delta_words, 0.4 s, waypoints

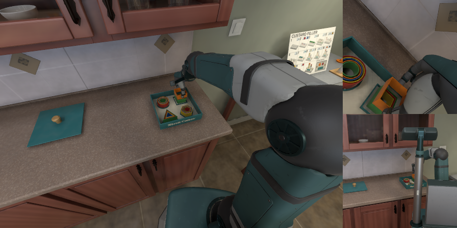R 43 444 526, 5 100 2, -32 0 95, 32, tips 15 14 125, 15 79 125, 6 43 71. Base. Head 6 50. Camera 1426, 0 76 65, 100 0 0

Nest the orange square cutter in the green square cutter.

R down 22 cw 1 close 3t500503500i500499500m500500500 B500500500
